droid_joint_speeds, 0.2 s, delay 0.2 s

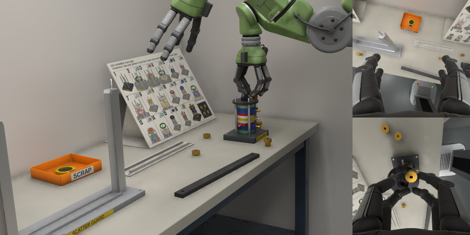R joints -8 -12 54 65 129 136 -38, 485 -143 150, 0 0 -100, -100 9 0, 25, tips 19 -20 146, 18 21 146, -18 9 143, -18 -10 143. L joints 21 -35 80 90 134 136 -149, 469 321 348, 47 8 -88, 17 -98 0, 126, tips 18 74 147, 18 -74 147, -18 -74 147, -18 74 147. Torso joints 847. Base. Camera -234 1352 478, 55 -80 -23, -83 -55 -5

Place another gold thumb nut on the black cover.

[0.02, -0.06, 0.29, -0.06, -0.22, 0.30, -0.24, 0.77, 0.000, 0.000, 0.000, 0.000, 0.000, 0.000, 0.000, 0.008, 0.006, 0.000, -0.008, 0.006, 0.00, 0.00, 0.00, 0.00, 0.00, 0.00, 0.00, 0.00, 0.000, 0.000, 0.000, 0.000, 0.000, 0.000, 0.000, 0.000, 0.000, 0.000, 0.000, 0.000, 0.000, 0.000, 0.000, 0.00]
